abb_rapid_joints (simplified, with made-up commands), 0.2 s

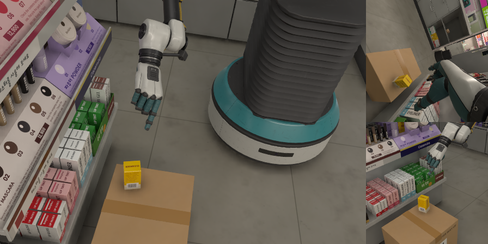R joints 1 64 103 37 -22 -3, 530 -501 461, 27 -30 -92, 89 43 13, 72, tips 15 -12 123, 15 106 124, 6 44 74, -10 40 67, -21 39 60. Torso joints 33. Camera 1239 -376 1146, -72 -1 -70, -11 99 10
MoveAbsJ [0.6,64.0,103.0,36.8,-22.4,-3.0], v10, fine, tool0;
g_MoveTo 71.9;
Set_thumb [15.1,-12.3,123.0];
Set_index [15.3,105.5,123.8];
Set_middle [6.0,43.7,74.4];
Set_ring [-10.0,40.1,66.6];
Set_little [-21.1,39.4,59.6];
Set_torso [33.1];

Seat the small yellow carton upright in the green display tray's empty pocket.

MoveAbsJ [1.9,58.2,101.2,38.3,-21.6,-12.7], v150, fine, tool0;
g_MoveTo 71.8;
Set_thumb [14.9,-12.0,123.1];
Set_index [15.4,105.7,124.1];
Set_middle [5.9,43.5,74.8];
Set_ring [-10.1,40.2,66.6];
Set_little [-21.4,39.0,60.2];
